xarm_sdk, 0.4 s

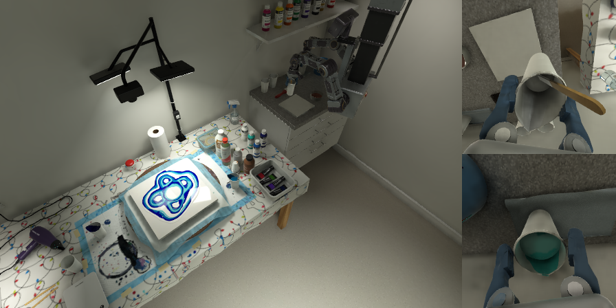R 495 -390 213, 0 0 -100, 21 98 0, 72. L 390 143 362, 0 0 -100, 73 69 0, 53. Base. Camera -152 1666 1452, 38 -52 -76, -83 -55 -3
right.set_servo_cartesian([495.2, -389.6, 212.7, -179.8, 0.0, 168.0])
right.set_gripper_position(846)
left.set_servo_cartesian([389.5, 142.6, 361.8, -179.9, 0.0, 133.5])
left.set_gripper_position(625)
base.move(0.0, 0.0, 0.0)

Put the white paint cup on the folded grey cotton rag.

right.set_servo_cartesian([456.6, -368.5, 285.2, -179.9, 0.2, 168.6])
left.set_servo_cartesian([389.6, 142.5, 362.2, -179.9, 0.0, 133.5])
left.set_gripper_position(583)
base.move(0.0, 0.2, 0.0)
